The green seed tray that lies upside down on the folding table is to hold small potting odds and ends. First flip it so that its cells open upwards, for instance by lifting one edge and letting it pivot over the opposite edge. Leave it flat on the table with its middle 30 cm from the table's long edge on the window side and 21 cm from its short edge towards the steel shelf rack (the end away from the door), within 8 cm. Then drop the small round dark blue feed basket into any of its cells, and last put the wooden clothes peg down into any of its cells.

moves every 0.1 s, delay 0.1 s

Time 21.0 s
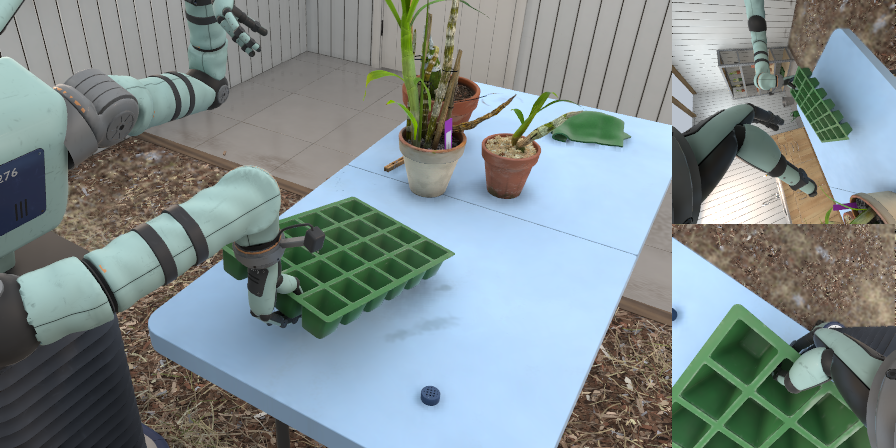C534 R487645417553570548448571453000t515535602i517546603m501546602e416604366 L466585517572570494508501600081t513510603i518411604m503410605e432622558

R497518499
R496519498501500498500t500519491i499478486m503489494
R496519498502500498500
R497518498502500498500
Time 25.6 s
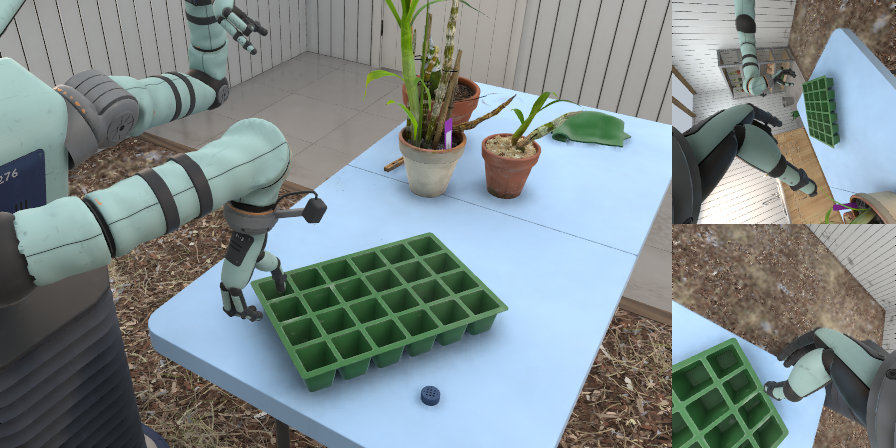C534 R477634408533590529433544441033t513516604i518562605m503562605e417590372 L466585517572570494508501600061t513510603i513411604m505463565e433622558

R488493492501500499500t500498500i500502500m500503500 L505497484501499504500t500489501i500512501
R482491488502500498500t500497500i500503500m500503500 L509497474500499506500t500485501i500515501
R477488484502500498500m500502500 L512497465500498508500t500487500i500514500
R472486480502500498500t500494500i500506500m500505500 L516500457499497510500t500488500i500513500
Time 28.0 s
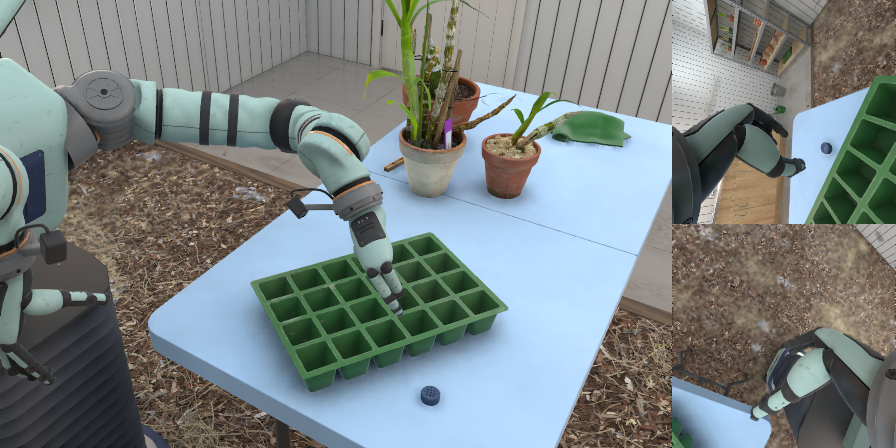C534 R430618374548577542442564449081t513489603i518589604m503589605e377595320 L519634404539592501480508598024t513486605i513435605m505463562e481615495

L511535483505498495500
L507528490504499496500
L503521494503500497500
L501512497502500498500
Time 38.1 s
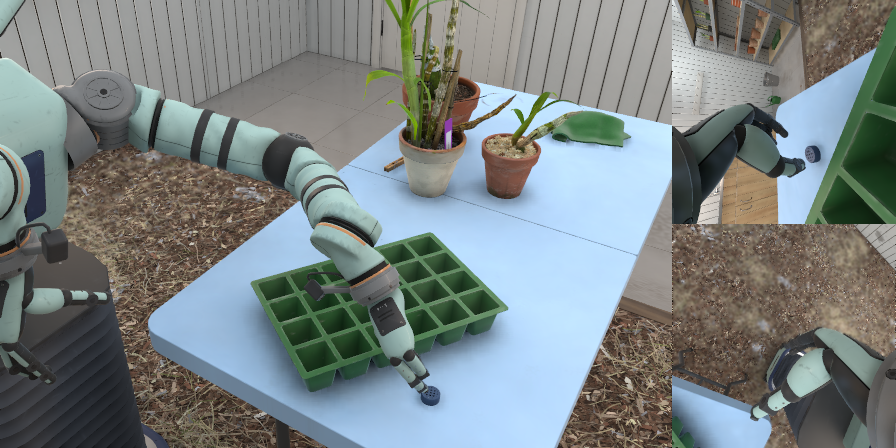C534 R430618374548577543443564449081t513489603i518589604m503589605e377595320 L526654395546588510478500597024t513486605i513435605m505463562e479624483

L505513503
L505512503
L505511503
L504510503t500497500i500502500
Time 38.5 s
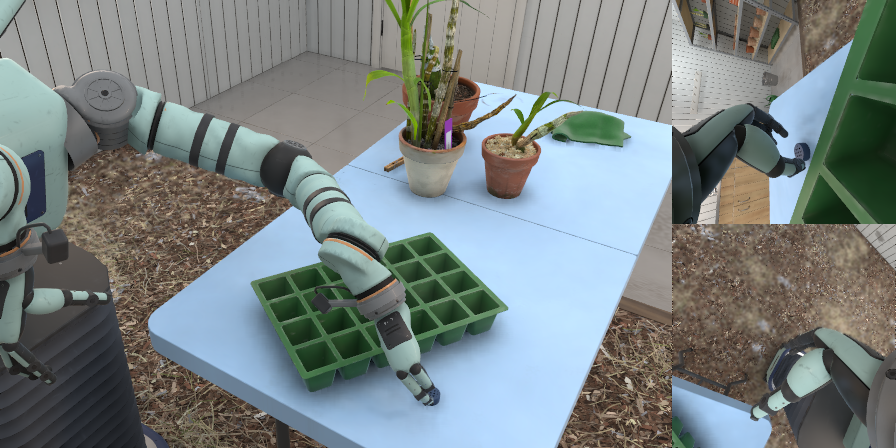C534 R430618374548577543443564449081t513489603i518589604m503589605e377595320 L529661396546588510478500597024t513486605i513435605m505463562e478627483

L503508502t500496500
L503505502t500490499i500508499m500500498
L502502502t500499500i500501500m501500500
Lt500493499i500507499m500500499
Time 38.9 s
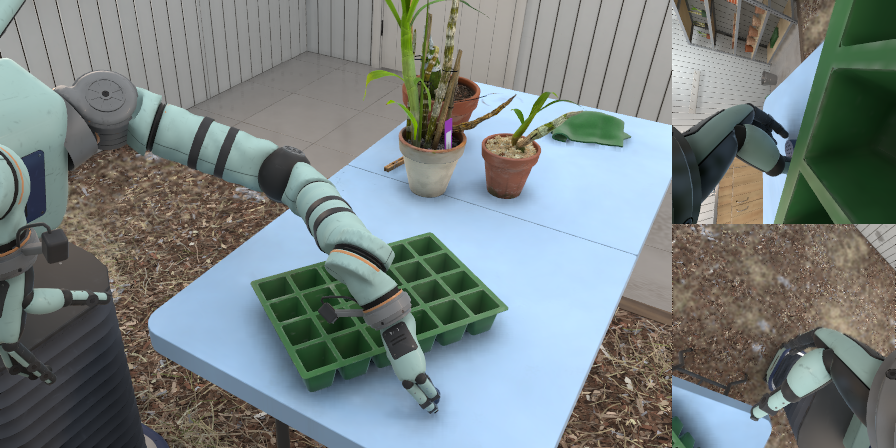C534 R430618374548577543443564449081t513489603i518589604m503589605e377595320 L531665396546588510478500597019t513482604i513438605m505463562e477629482

Lt500504500i499498500m500500501
Lt500499500i499501500
Lt500498501i500502501
hold
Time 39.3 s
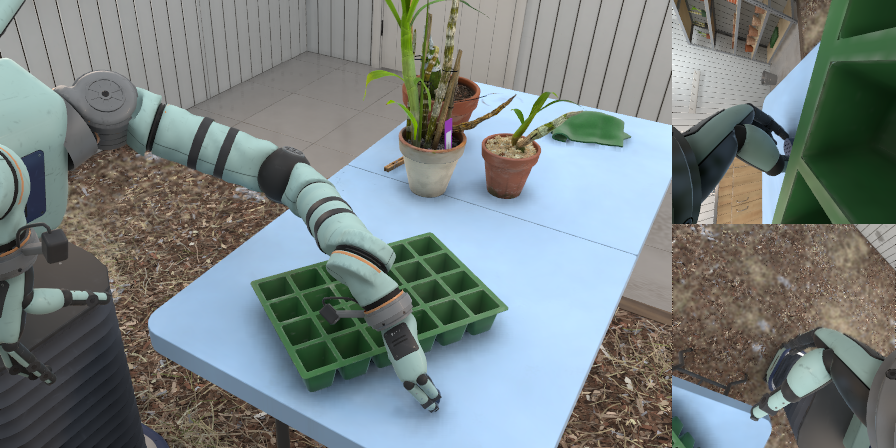C534 R430618374548577543443564449081t513489603i518589604m503589605e377595320 L531665396546588510478500597016t512480604i513440605m505463562e477629482

Lt500496500i500504500
Lt500495500i500506500
Lt500495499i500505499
Lt502488497i502512497m500500498
Lt502482494i502517494m500500497
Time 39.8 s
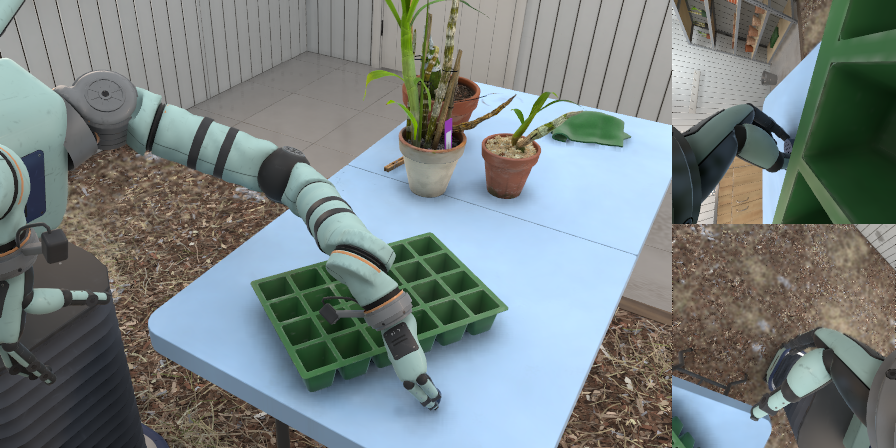C534 R430618374548577543443564449081t513489603i518589604m503589605e377595320 L531665396546588510478500597011t512477605i513443606m505463562e477629482

Lt502489497i502510497
Lt501492498i501508498m500500497
Lm500500497
L499494501
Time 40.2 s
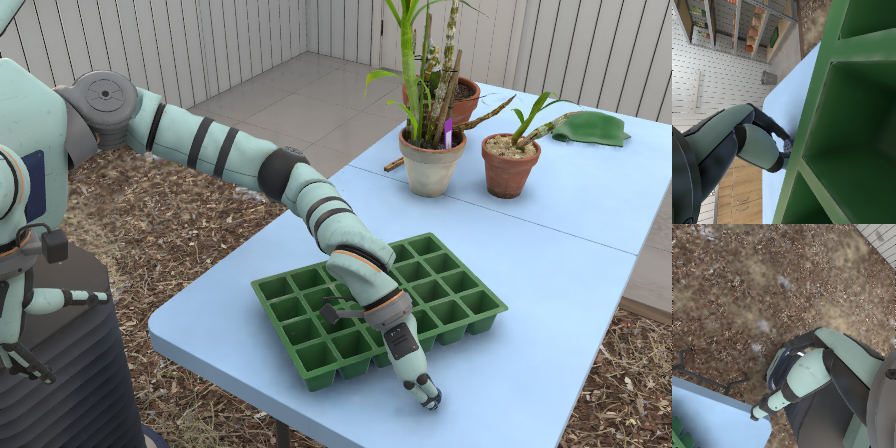C534 R430618374548577543443564449081t513489603i518589604m503589605e377595320 L531665396546588510478500597010t512476605i513444605m505463559e477629482

L499489501m500500497e502492497
L499485502
L499484502
L499486501m500500498
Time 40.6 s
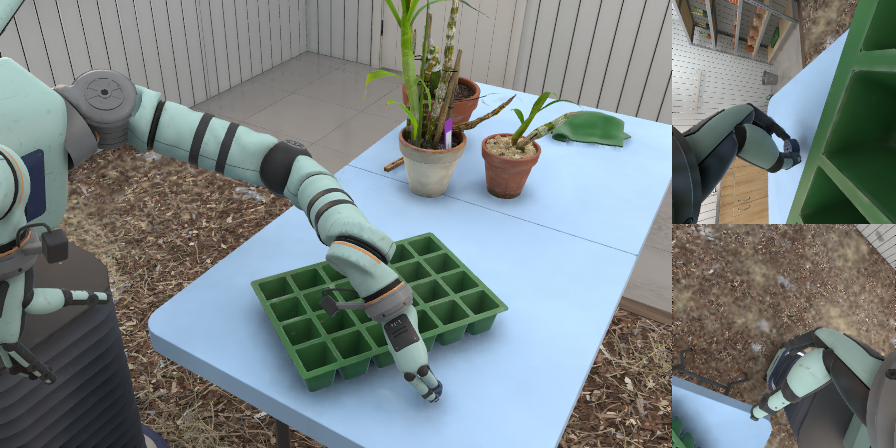C534 R430618374548577543443564449081t513489603i518589604m503589605e377595320 L531661396546588510478500597010t512476605i513444605m505463555e478626483

L500488501
L500493501
Lm500499499
hold
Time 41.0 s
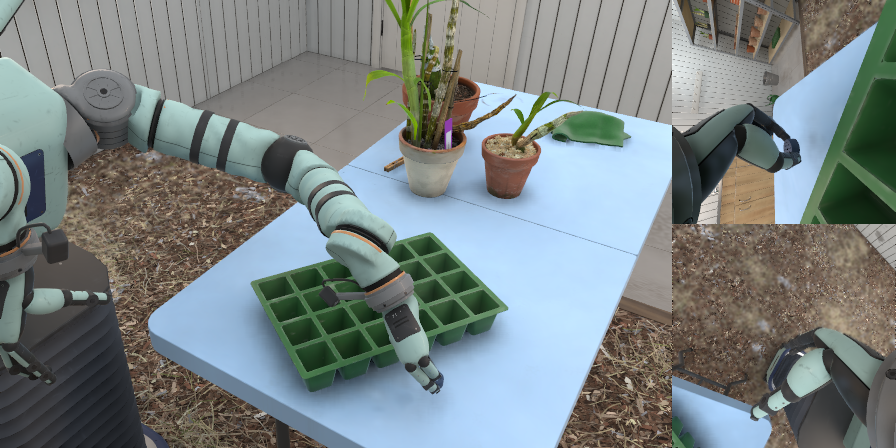C534 R430618374548577543443564449081t513489603i518589604m503589605e377595320 L531657396546588510478500597011t512476605i513444605m505462553e479624483

hold
hold
hold
hold
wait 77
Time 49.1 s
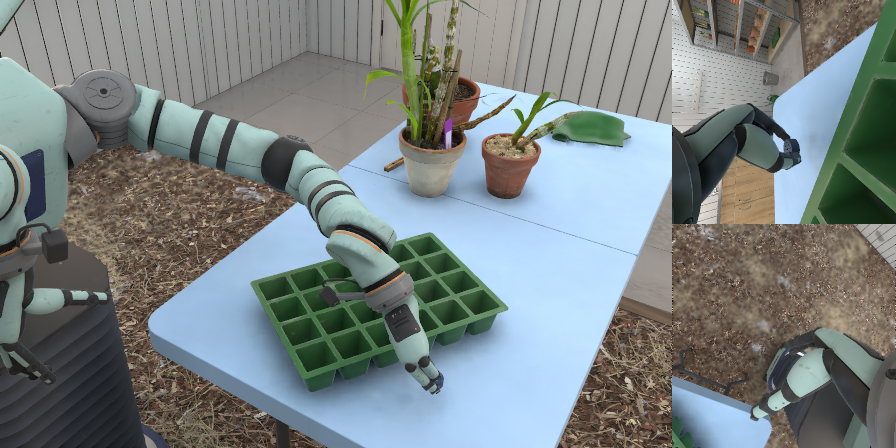C534 R430618374548577543443564449081t513489603i518589604m503589605e377595320 L531657396546588510478500597011t512476605i513444605m505462553e479624483

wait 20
L499490504
L499481508499502500500
L499476515498505499500
L499475525498507499500
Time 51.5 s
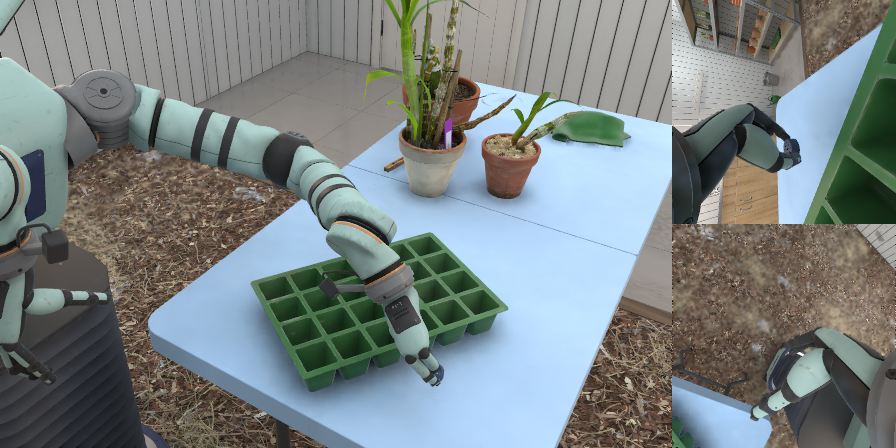C534 R430618374548577543443564449081t513489603i518589604m503589605e377595320 L531654398546588509479501598011t512476605i513444605m505462553e479623485

L497482538499509500500t502489497i501510497
L495490545500510500500t502487496i501512496
L495500542501509501500t503486496i502514496
L495508535502506502500t502484495i502515496
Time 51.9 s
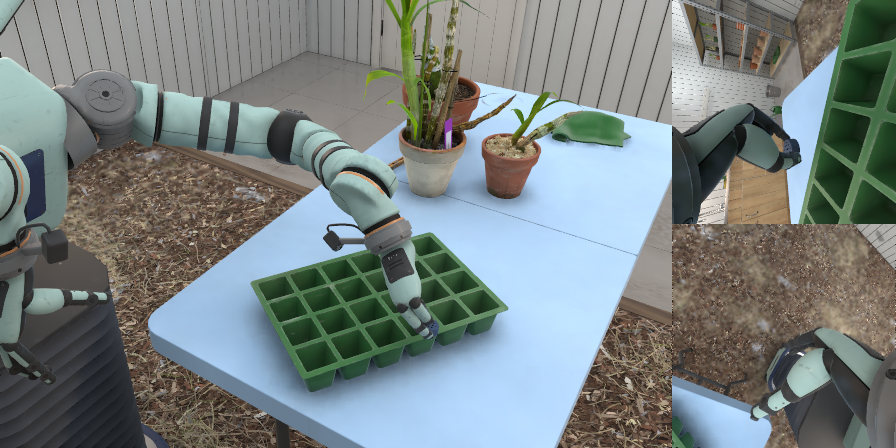C534 R430618374548577543443564449081t513489603i518589604m503589605e377595320 L530646412548587502492503600010t513476605i513444605m505462553e479620501

L497513521502503501500t502482494i503517495
L499515508t501486496i502513496
L500509502t500495499i501505499
L499502501t500501500i500499500
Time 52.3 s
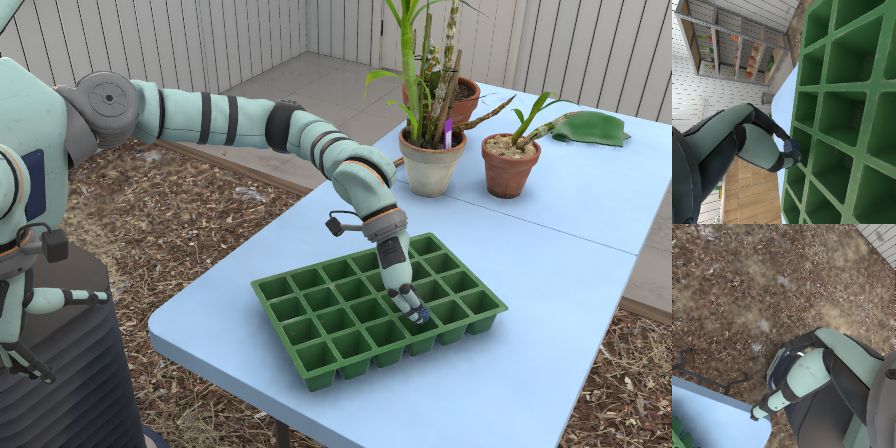C534 R430618374548577543443564449081t513489603i518589604m503589605e377595320 L528651422548588501498500600010t513475604i513444605m505462553e476621510

Lt500502500i500499500
Lt500502500i500498500
Lt500502500i500498500
Lt500507500i500494500m500500501
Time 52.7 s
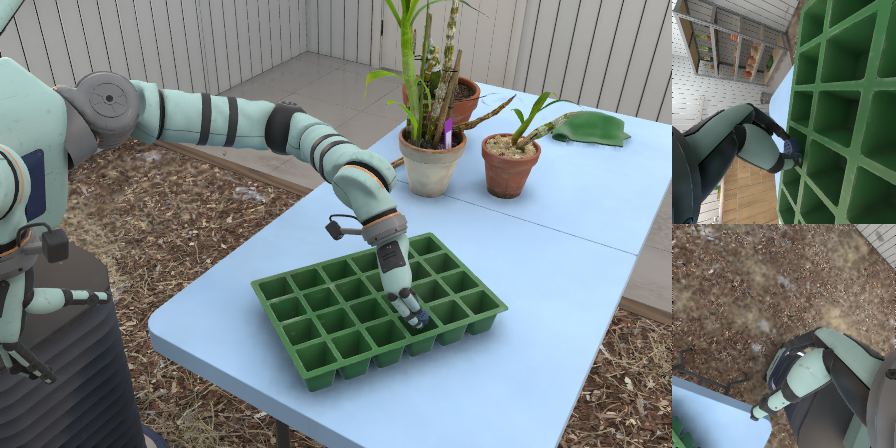C534 R430618374548577543443564449081t513489603i518589604m503589605e377595320 L528652422547588501498500600013t513478605i513442605m505462553e476621510

Li500494500m500501505
Li500496500m500500505
Lm500500505
Lm500500505
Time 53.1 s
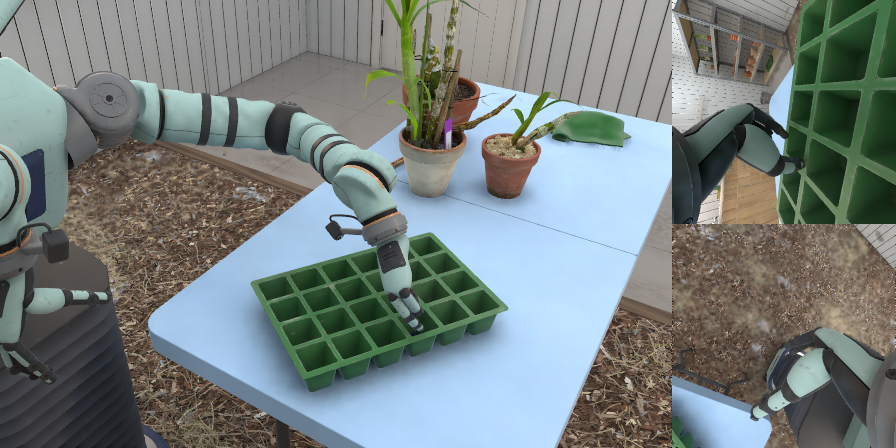C534 R430618374548577543443564449081t513489603i518589604m503589605e377595320 L528652422547588501498500600022t513484605i513436606m505463557e476621510

hold
hold
hold
L499497501m500500501
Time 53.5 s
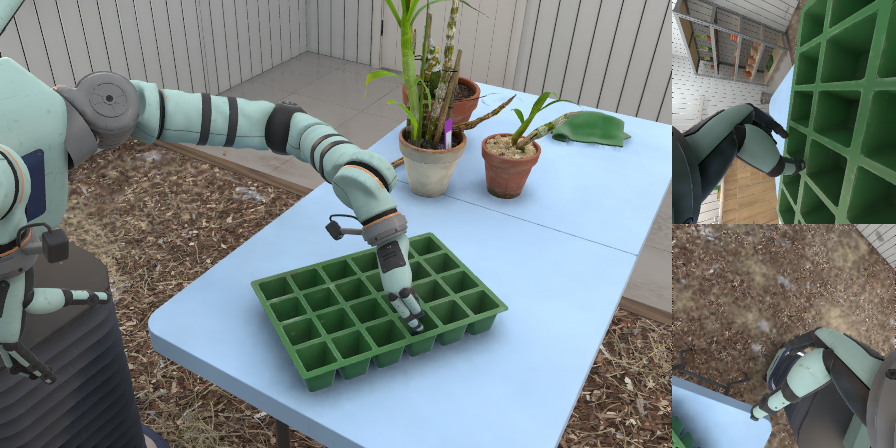C534 R430618374548577543443564449081t513489603i518589604m503589605e377595320 L528652422547588501498500600023t513485605i513436606m505463562e476621510

L499488501
L499479501
L499477501
L499479501
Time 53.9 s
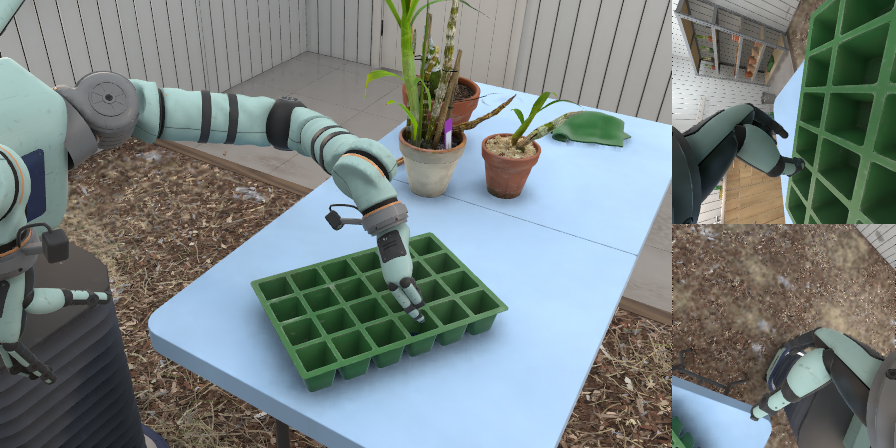C534 R430618374548577543442564449081t513489603i518589604m503589605e377595320 L528647422548588501498500600023t513485605i513436606m505463562e477619510

L500487501
L500494501
hold
hold
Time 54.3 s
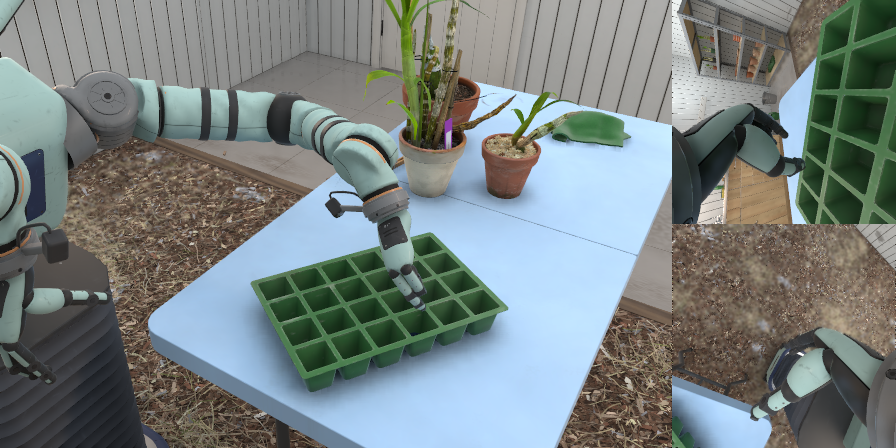C534 R430618374548577543442564449081t513489603i518589604m503589605e377595320 L528642422547588501498500600023t513485605i513436606m505463562e477616509

hold
hold
hold
hold
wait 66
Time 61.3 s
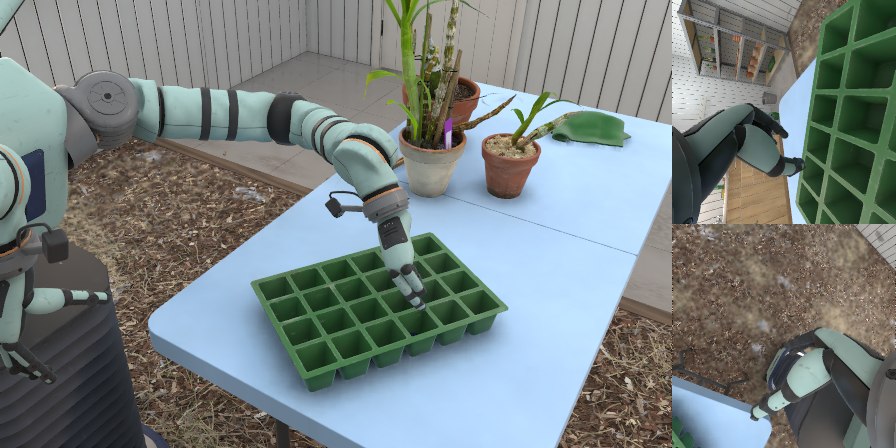C534 R430618374548577543443564449081t513489603i518589604m503589605e377595320 L528642422547588501498500600023t513485605i513436606m505463562e477616509

hold
hold
hold
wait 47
L498497510498500500500t500496500i500504500
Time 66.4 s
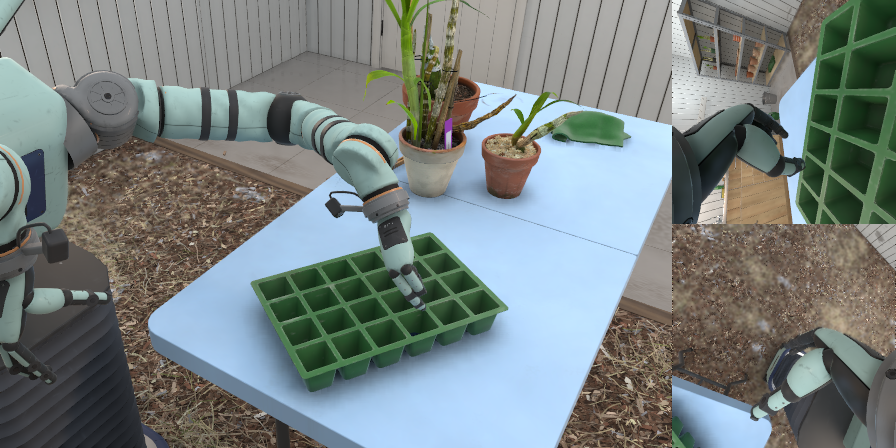C534 R430618374548577543442564449081t513489603i518589604m503589605e377595320 L528642421547588501498500600023t513485605i513436606m505463562e477616509

L497496521496499500500t500495499i501505499
L495495531494499500500t500498500i500503500e489497529
L495495539493498500500t500495499i500505499
L494496547493497500500t501489498i501511498m500500498
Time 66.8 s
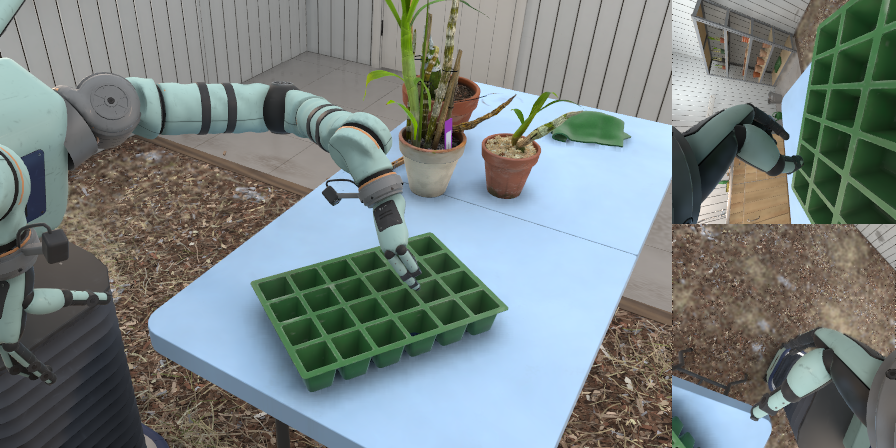C534 R430618374548577543443564449081t513489603i518589604m503589605e377595320 L527641432548588496496507600017t513482604i513440605m505463562e474615518

L493497554493496499500t500498500i500502500m499500500
L492499559494495498500t499503501i499497501m500500501
L491501560496495497500t499506501m500500501
L490503558498494497500e462494535
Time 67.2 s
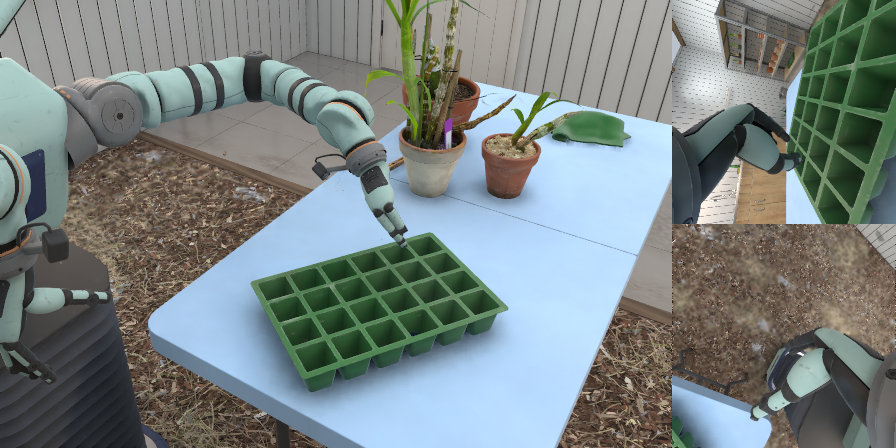C534 R430618374548577543443564449081t513489603i518589604m503589605e377595320 L524640455551586490490517598013t513479604i513443605m505463562e460609540

L490504558500493497500i500499500e462510530
L490505559501491496500
L491507559503490496500
L491507559504490496500
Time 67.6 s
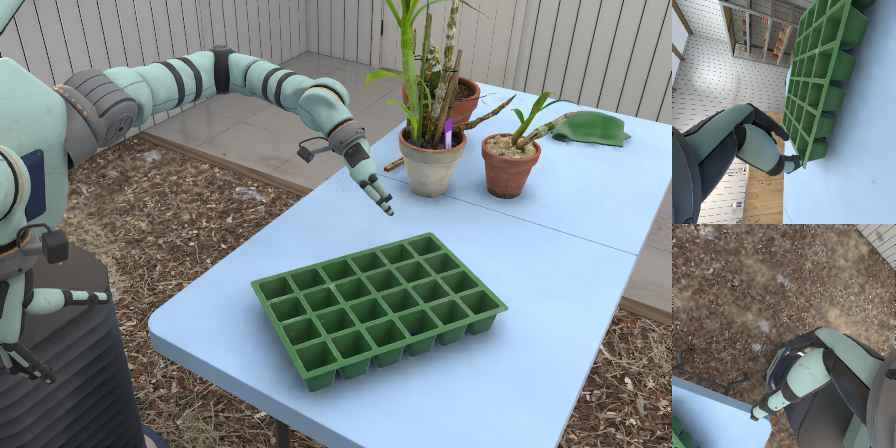C534 R430618374548577543442564449081t513489603i518589604m503589605e377595320 L520642480556582495481519596016t513481604i513441605m505463562e442612555

L490508559505490495500
L490509559506489495500
L491510558507487495500e465504510
L493511557508486495500
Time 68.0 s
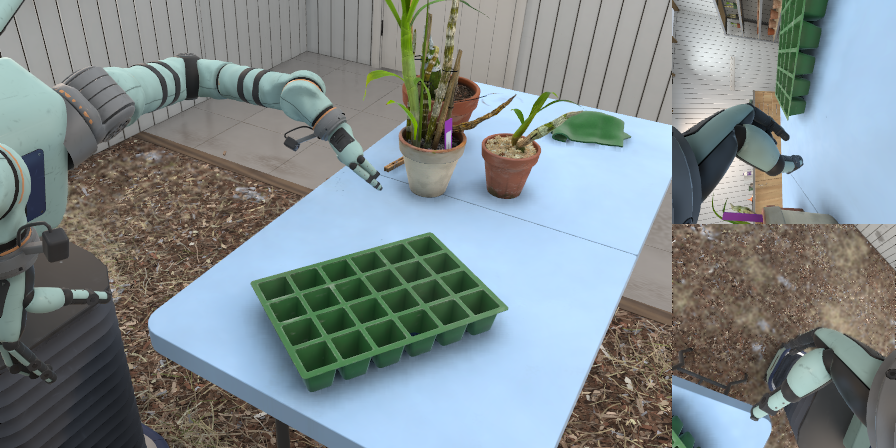C534 R430618374548577543443564449081t513489603i518589604m503589605e377595320 L516646506562578510467514593016t513481604i513441605m505463562e423618562

L494512557508486495500
L498512556508485495500
L501513553508485496500
L504513545508486497500e494513497
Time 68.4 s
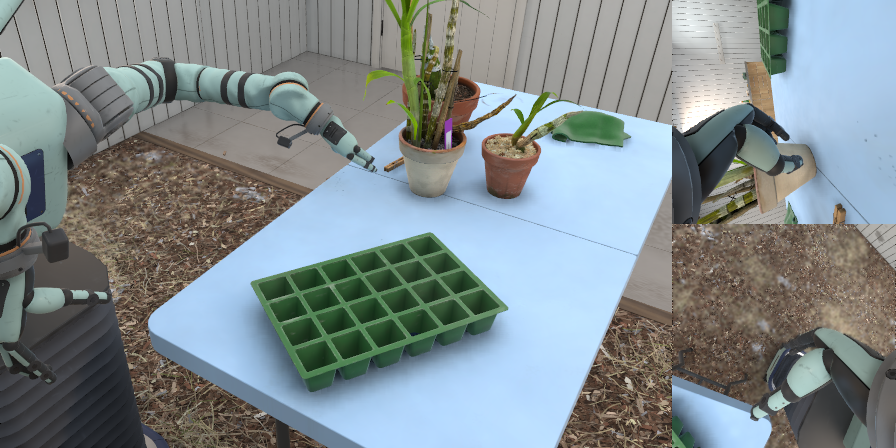C534 R430618374548577543443564449081t513489603i518589604m503589605e377595320 L515651531563570532449507586016t513481604i513441605m505463562e409621564

L507512536507487498500e502513496
L509510527505489499500e507511496
L508507518504492499500e509509496
L504503509502495499500e506507497
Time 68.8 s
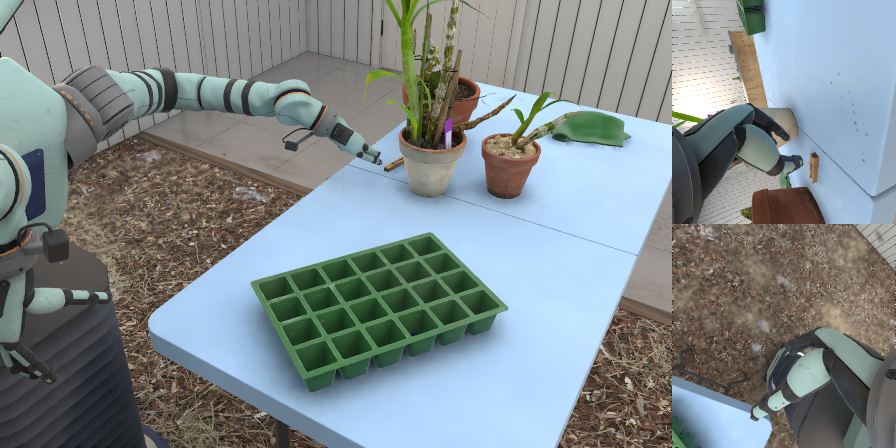C534 R430618374548577543442564449081t513489603i518589604m503589605e377595320 L519656546558565549435501576016t513481604i513441605m505463562e408626563

hold
L499499501
hold
hold
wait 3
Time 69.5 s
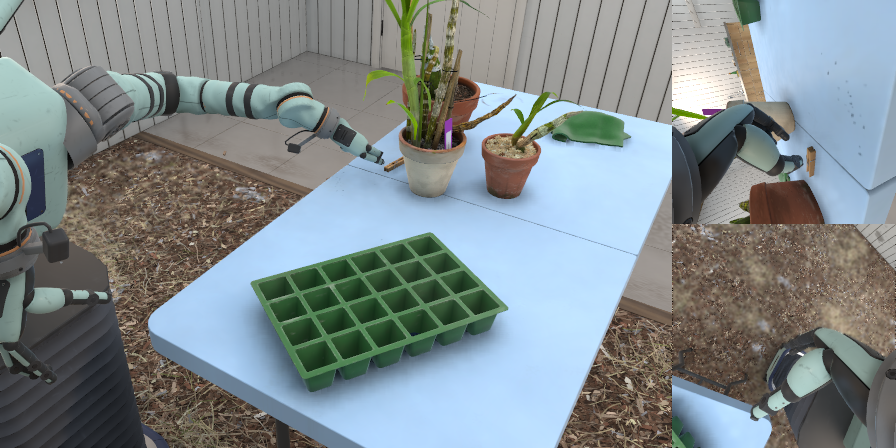C534 R430618374548577542442564449081t513489603i518589604m503589605e377595320 L519657547557564551433501574016t513481604i513441605m505463562e409627562

hold
hold
hold
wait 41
L502501503
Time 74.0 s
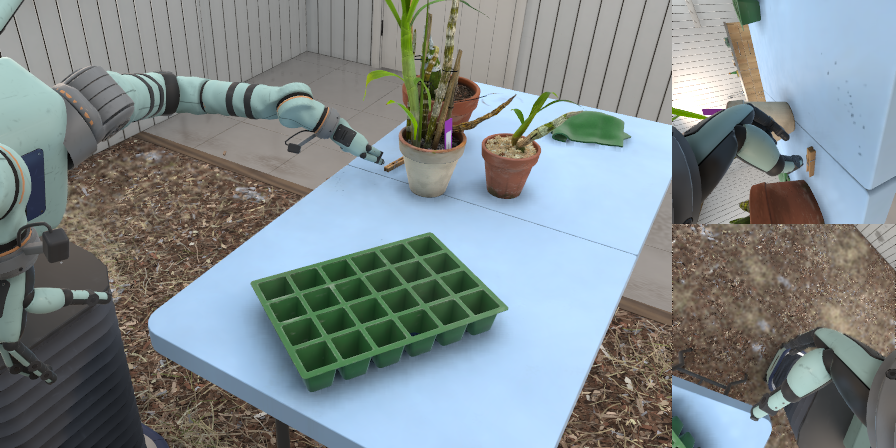C534 R430618374548577542442564449081t513489603i518589604m503589605e377595320 L519657547557564551433501574016t513481604i513441605m505463562e409627562

L505504504
L507507505
L508509507
L509508508
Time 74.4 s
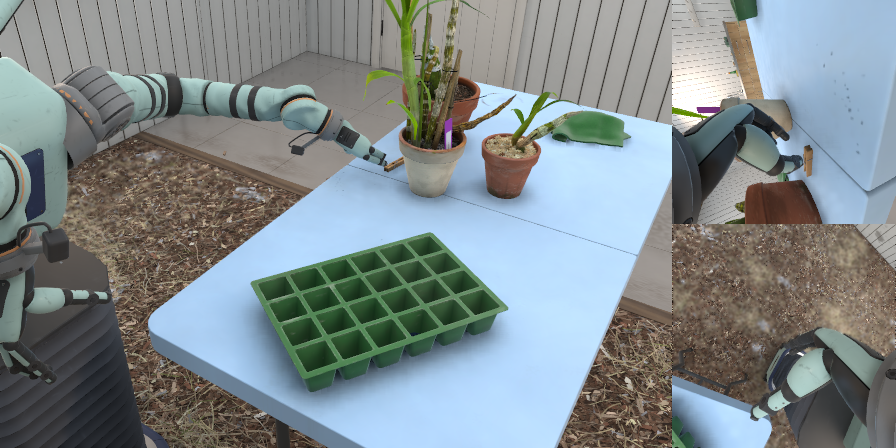C534 R430618374548577542442564449081t513489603i518589604m503589605e377595320 L521659549557564551433501574016t513481604i513441605m505463562e411628562

L508507507
L507507506
L506507506t500497500i500503500
L505506506t500498500e508499499
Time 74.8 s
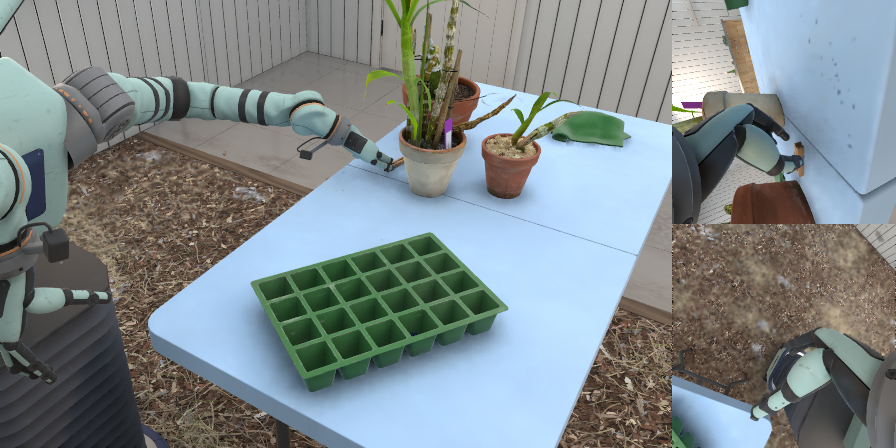C534 R430618374548577542442564449081t513489603i518589604m503589605e377595320 L525663552557564551433501574016t513481604i513441605m505463562e414630561

L504504505t501492498i501509498m500500499
L502501503t500497500i500503500m500501500
Lt501494499i501506498m500500499
Lt501491498i501509497m500500497
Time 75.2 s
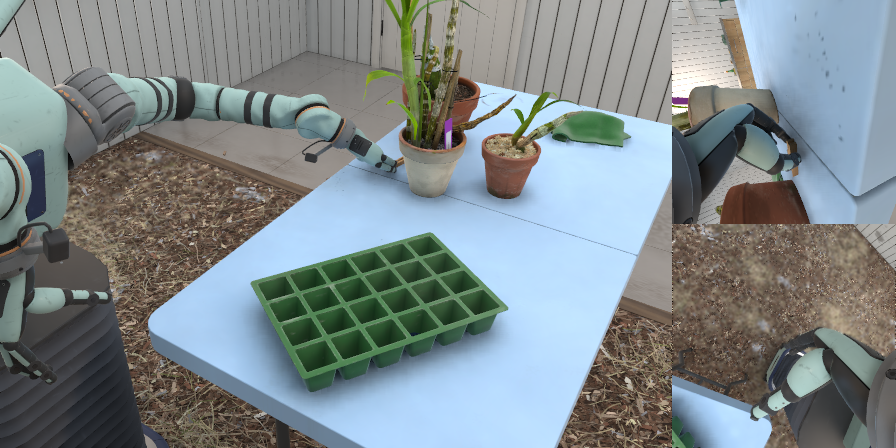C534 R430618374548577542442564449081t513489603i518589604m503589605e377595320 L528666554557564551433501574008t513476603i513447605m505463562e416629561

Lt501494499i501507498m500500497
Lt500494499i500505499m500500497
Lt500497499i500502500m500500497
Lt500496499i500504499
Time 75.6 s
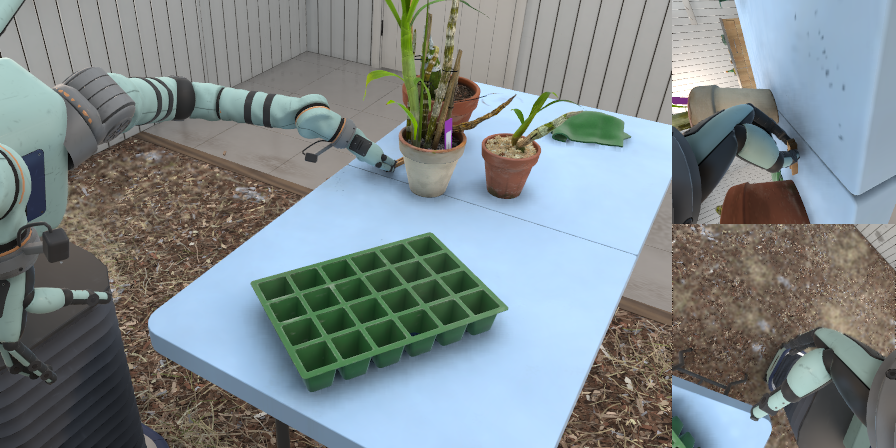C534 R430618374548577542442564449081t513489603i518589604m503589605e377595320 L528666554557564551433501574003t513472603i514451604m505464559e416629561

L498498500t501495499i501505499m500500497
L496494498
L493489495m500500497
L489485493
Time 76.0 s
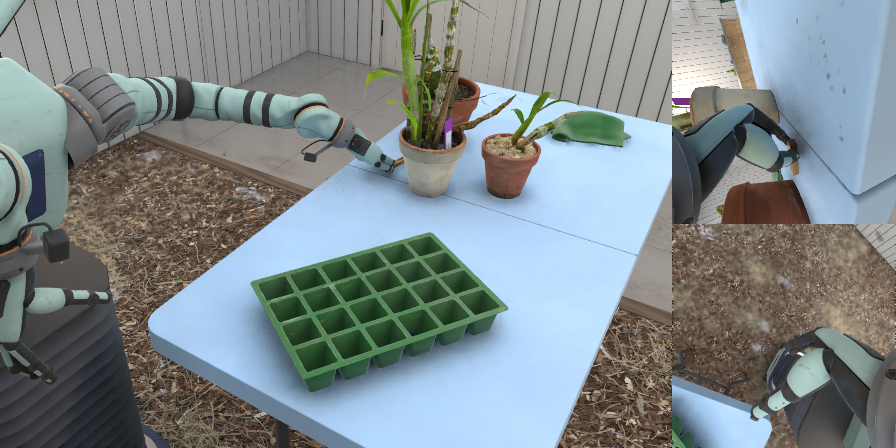C534 R430618374548577542442564449081t513489603i518589604m503589605e377595320 L527665553557564551433500574002t513472603i514451604m505463556e415629561

L488483493t500494499i500505499
L490485494t500493498i500506498m500499498
L492488495t500491497i501508497
L495493497t500495498i501506498
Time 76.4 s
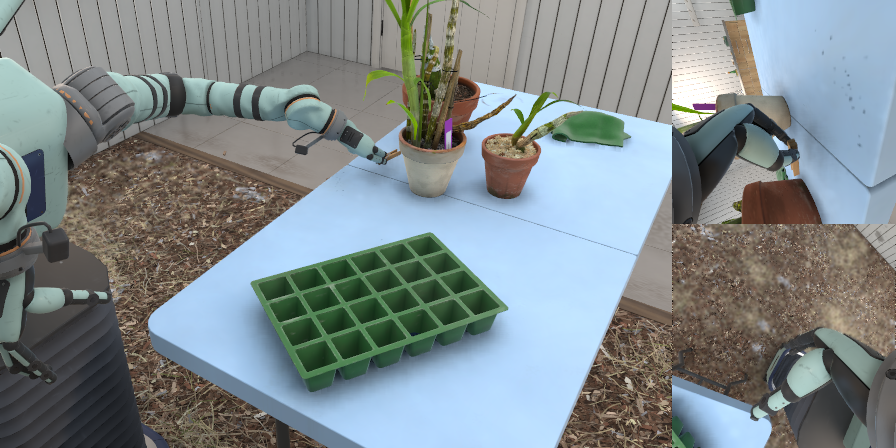C534 R430618374548577542442564449081t513489603i518589604m503589605e377595320 L522659550557564551433501574002t513472604i513451605m506463554e411628562

Lt501494498i501507498
hold
hold
hold
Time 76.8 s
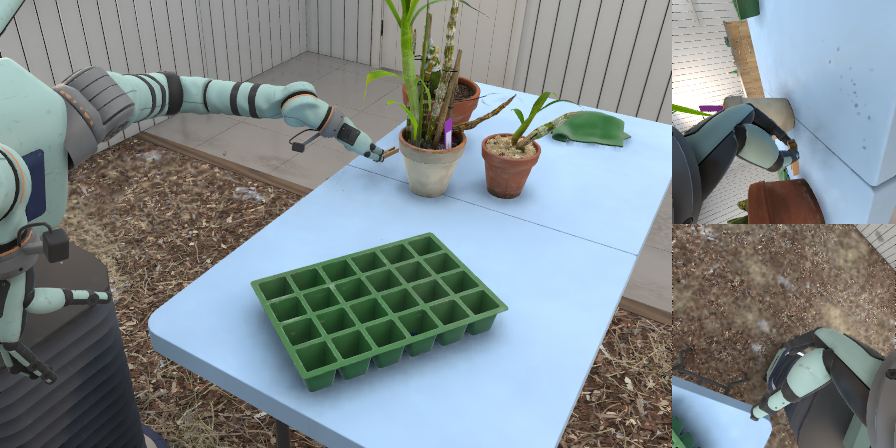C534 R430618374548577542442564449081t513489603i518589604m503589605e377595320 L521657549557564551433501574002t513472604i513452605m506462552e411628562

hold
hold
hold
hold
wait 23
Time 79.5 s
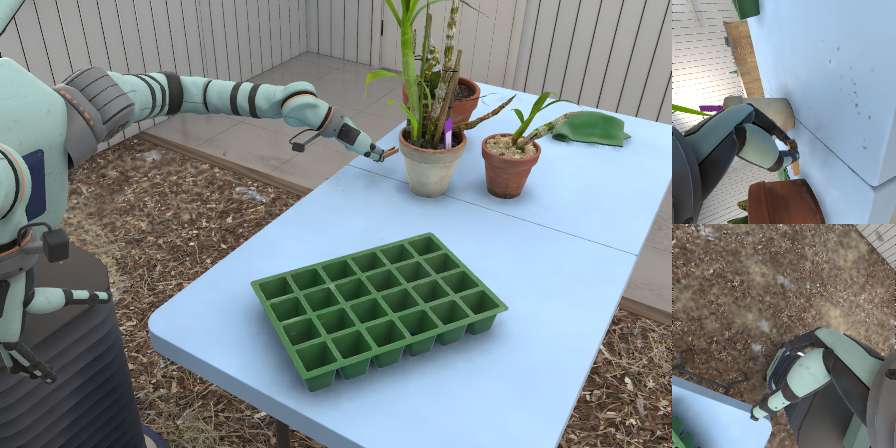C534 R430618374548577542442564449081t513489603i518589604m503589605e377595320 L521657549557564551433501574002t513472604i513452605m506462552e411628562

hold
hold
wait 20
Lt500494499
hold
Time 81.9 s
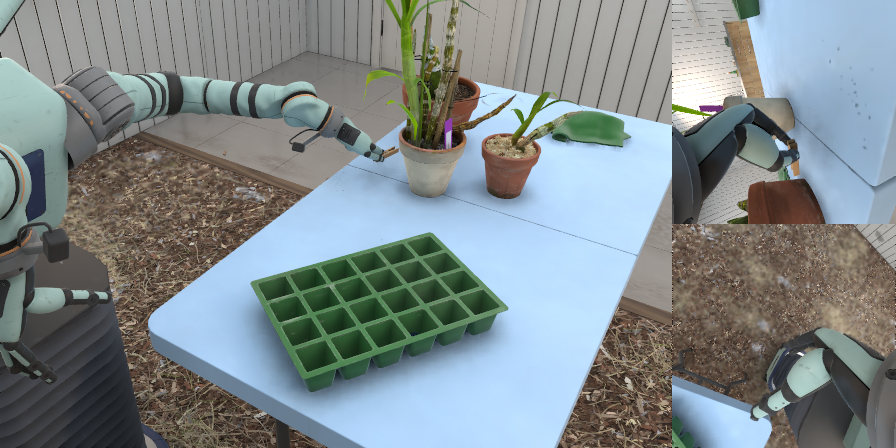C534 R430618374548577542442564449081t513489603i518589604m503589605e377595320 L521657549557564551433501574002t513472604i513452605m506462552e411628562

hold
hold
hold
Lt501493498i501508497
hold
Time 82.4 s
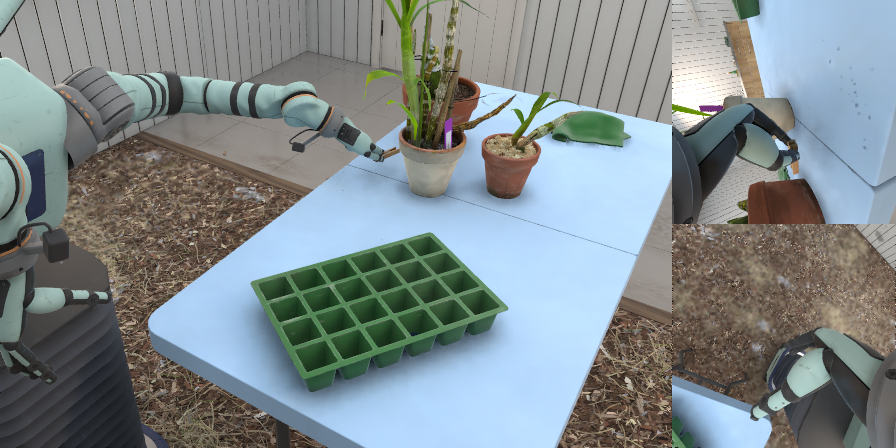C534 R430618374548577542442564449081t513489603i518589604m503589605e377595320 L521657549557564551433501574003t512472604i513452605m506462552e411628562

hold
hold
hold
hold
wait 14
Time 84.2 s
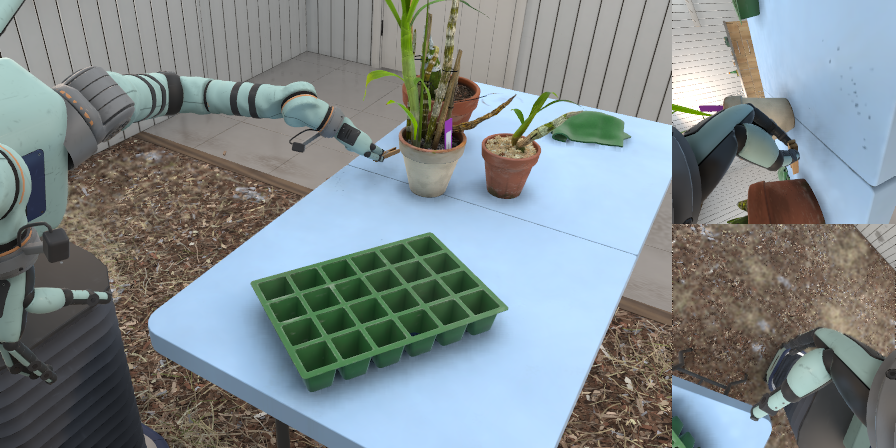C534 R430618374548577542442564449081t513489603i518589604m503589605e377595320 L521657549557564551433501574003t512472604i514452604m506462552e411628562

hold
hold
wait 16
L495496494499501501500e501496501
L490494487497501501500e497495502
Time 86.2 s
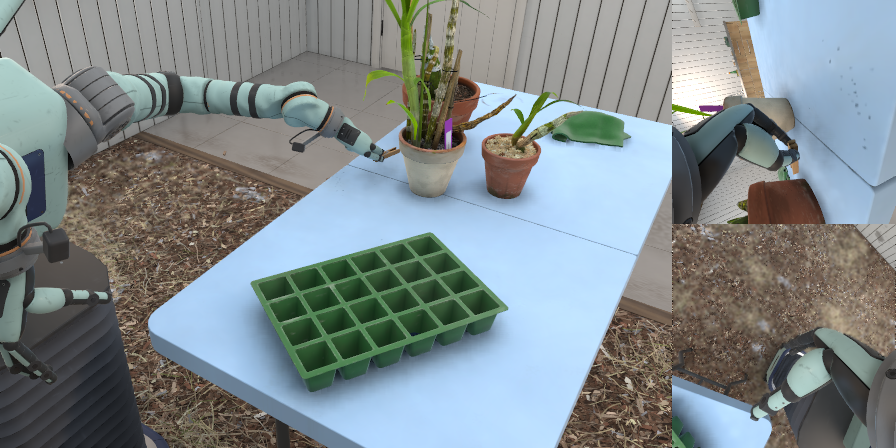C534 R430618374548577542442564449081t513489603i518589604m503589605e377595320 L521657549557564551433501574003t512472604i514452604m506462552e411628562

L487493480495501502500
L485492474493502503500t502492498i501507498
L485491466491503505500t502491498
L484489459490504507500t502489497i502509497e508493501
